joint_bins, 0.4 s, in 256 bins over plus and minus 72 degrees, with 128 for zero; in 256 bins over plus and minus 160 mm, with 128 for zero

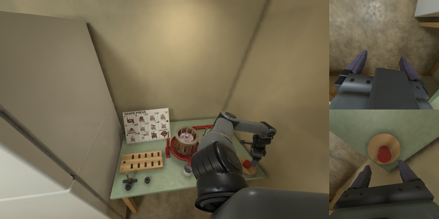R joints -55 62 -112 60 65 -3 -60, -434 -553 858, -16 8 -98, -39 -92 -1, 76. L joints -11 -3 -8 118 -16 -108 23, 350 160 851, 0 0 -100, 0 -100 0, 94. Torso joints 557. Base. Head -85 37. Camera 167 -87 1625, 6 -80 -60, -100 -8 0

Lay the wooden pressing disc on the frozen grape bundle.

130 124 130 122 123 130 131 207 128 128 128 128 128 128 128 255 128 128 128 128 128 128
